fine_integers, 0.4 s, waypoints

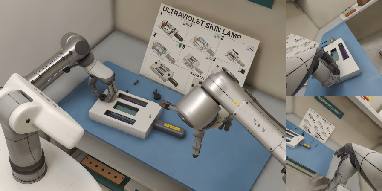R 489 -169 367, 0 0 -100, 100 0 0, 104, tips 9 -10 133, 25 112 135, 7 113 135, -11 113 131. L 664 347 75, 0 0 -100, -35 94 0, 23, tips 15 -30 134, 25 -69 135, 7 -68 135, -12 -47 60. Base. Camera -280 -513 1315, 58 42 -70, 60 -80 2
48889,-16884,36694,-22199,-22208,44,10370,876,-998,13307,2490,11226,13492,653,11269,13534,-1139,11309,13134,66389,34724,7529,-5613,30901,29,2261,1517,-2974,13379,2525,-6897,13474,673,-6812,13473,-1157,-4700,6023,0,0,0

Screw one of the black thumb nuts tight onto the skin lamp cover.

48717,-16871,36787,-22210,-22218,18,10370,876,-993,13308,2491,11221,13493,655,11266,13535,-1140,11305,13136,66129,34715,7547,-18062,25755,12,2927,1467,-2705,13398,2525,-7203,13470,676,-7206,13489,-1109,-4634,6034,12,10,-7
